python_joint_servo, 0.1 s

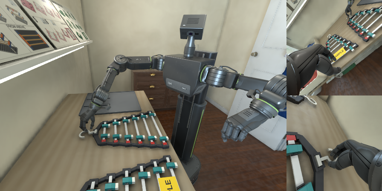R joints 94 28 -122 73 64 -33 61, 676 -156 35, 6 1 -100, 99 14 6, 16, tips 12 25 105, 20 54 106, 5 53 106, -8 34 55, -18 33 49. L joints 100 104 -85 118 105 -69 -16, 382 414 223, 0 0 -100, -86 50 0, 14, tips 12 -21 105, 13 -58 105, 6 -36 62, -8 -34 55, -18 -33 50. Torso joints 690. Base. Camera 823 479 523, -59 -69 -42, -77 63 4
right.servo_j([1.644, 0.488, -2.134, 1.274, 1.115, -0.583, 1.061])
right.gripper.move(0.016)
right.move_thumb(0.012, 0.025, 0.105)
right.move_index(0.020, 0.054, 0.106)
right.move_middle(0.005, 0.053, 0.106)
right.move_ring(-0.008, 0.034, 0.055)
right.move_little(-0.018, 0.033, 0.049)
left.servo_j([1.750, 1.821, -1.475, 2.067, 1.831, -1.205, -0.284])
left.gripper.move(0.014)
left.move_thumb(0.012, -0.021, 0.105)
left.move_index(0.013, -0.058, 0.105)
left.move_middle(0.006, -0.036, 0.062)
left.move_ring(-0.008, -0.034, 0.055)
left.move_little(-0.018, -0.033, 0.050)
torso.move(0.690)
base.move(0.000, 0.000, 0.000)

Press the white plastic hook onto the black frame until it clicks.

right.servo_j([1.651, 0.498, -2.121, 1.334, 1.003, -0.607, 1.167])
right.move_index(0.020, 0.054, 0.105)
right.move_middle(0.005, 0.054, 0.106)
left.move_thumb(0.012, -0.020, 0.105)
left.move_ring(-0.008, -0.034, 0.056)
left.move_little(-0.018, -0.033, 0.049)
